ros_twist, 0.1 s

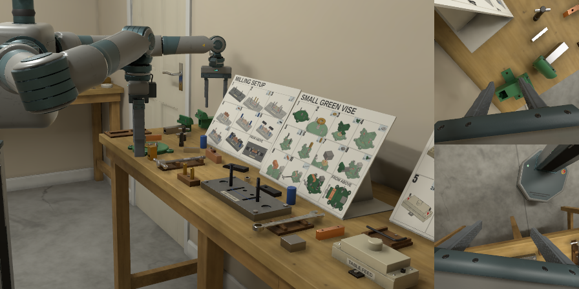R 375 -370 189, 0 0 -100, 0 100 0, 128. L 729 538 118, 0 0 -100, -99 16 0, 64. Base. Camera 343 -1667 535, 17 95 -26, 98 -17 2

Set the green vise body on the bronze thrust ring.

right_twist: {linear: {x: 0.000, y: 0.000, z: 0.000}, angular: {x: 0.00, y: 0.00, z: 0.00}}
right_gripper: {position: 0.128}
left_twist: {linear: {x: -0.011, y: 0.033, z: 0.007}, angular: {x: 0.02, y: 0.07, z: 1.28}}
left_gripper: {position: 0.064}
cmd_vel: {linear: {x: 0.000, y: 0.000}, angular: {z: 0.00}}
